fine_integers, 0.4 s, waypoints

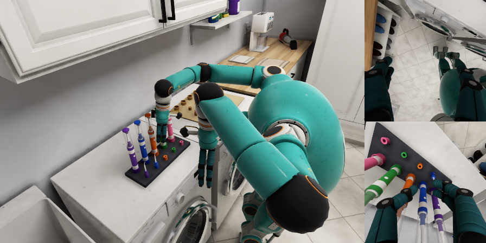R 502 83 174, 16 7 -99, -33 94 1, 30, tips 0 -24 146, 12 23 147, -12 23 147. L 246 312 277, 0 1 -100, 0 -100 -1, 126, tips 0 75 145, 12 -74 147, -12 -74 147. Base. Camera 161 804 772, 26 -79 -55, -96 -26 -7
50232,8326,17430,-4976,29324,631,2959,0,-2384,14553,1151,2254,14688,-1151,2316,14690,24600,31236,27691,-31339,-32,1,12610,0,7514,14545,1152,-7408,14654,-1152,-7408,14653,0,0,0

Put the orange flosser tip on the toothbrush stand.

45330,-5557,18088,-5177,29257,603,3054,0,-2396,14551,1151,2289,14685,-1152,2365,14687,24581,31210,27707,-31325,-37,-3,12610,0,7515,14544,1151,-7408,14653,-1151,-7408,14653,4,12,0
